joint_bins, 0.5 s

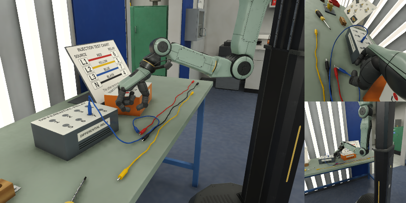R joints -4 0 110 11 -75 -9, 558 95 69, -2 9 -100, 97 25 0, 10, tips 22 35 129, 24 77 131, 8 52 90, -13 49 80. Torso joints 754. Base. Camera 584 905 400, -11 -93 -34, -99 12 0

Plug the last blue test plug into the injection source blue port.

121 125 121 124 139 133 23 128 128 128 128 128 128 128 128 128 128 128 128 128 128 128 128
